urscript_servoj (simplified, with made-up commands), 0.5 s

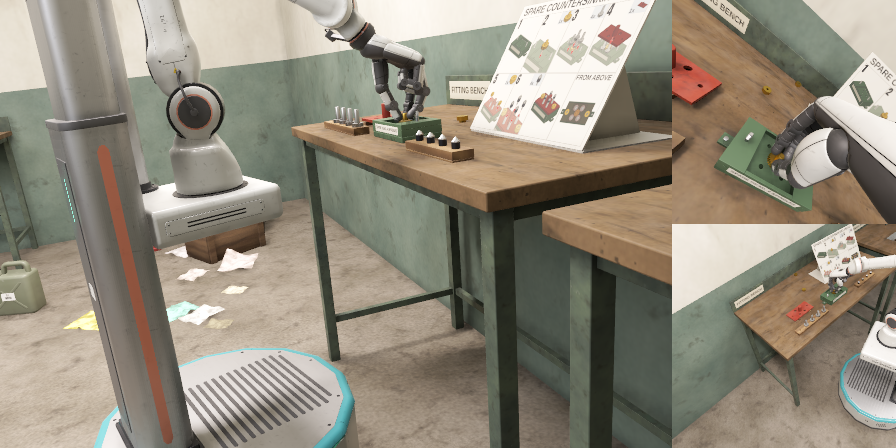R joints 25 -14 134 11 23 -28, 510 -158 919, 7 -2 -100, 96 -28 7, 5, tips 21 51 177, 34 78 179, 8 79 177, -14 61 80, -31 60 73. Torso joints 400. Base. Camera -375 -1227 1058, 50 82 -28, 83 -55 -11
servoj([0.4310, -0.2407, 2.3403, 0.1922, 0.3963, -0.4820])
rq_move(245)
set_thumb([0.021, 0.051, 0.177])
set_index([0.034, 0.078, 0.179])
set_middle([0.008, 0.079, 0.177])
set_ring([-0.014, 0.061, 0.080])
set_little([-0.031, 0.060, 0.073])
set_torso([0.400])
set_base([0.000, 0.000, 0.0000])

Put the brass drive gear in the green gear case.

servoj([0.4304, -0.2381, 2.3398, 0.1920, 0.3947, -0.4809])
rq_move(189)
set_thumb([0.021, 0.038, 0.176])
set_index([0.034, 0.092, 0.178])
set_middle([0.008, 0.094, 0.178])
set_ring([-0.014, 0.061, 0.085])
set_little([-0.031, 0.057, 0.080])
